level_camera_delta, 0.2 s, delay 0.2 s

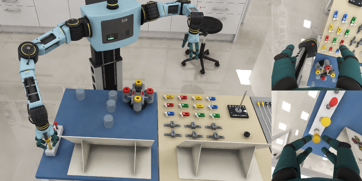R -417 1119 799, 0 100 0, 91 0 40, 26, tips 19 -21 131, 19 21 131, -19 21 131, -19 -21 131. L 347 920 1341, 0 100 0, 21 0 -98, 112, tips 19 66 131, 19 -66 131, -19 -66 131, -19 66 131. Base. Camera 1226, 1 68 73, 100 -2 0

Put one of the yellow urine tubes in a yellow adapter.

R500500500500500500488t500506500i500492500m500495500r500507500 L500500500 B500500500
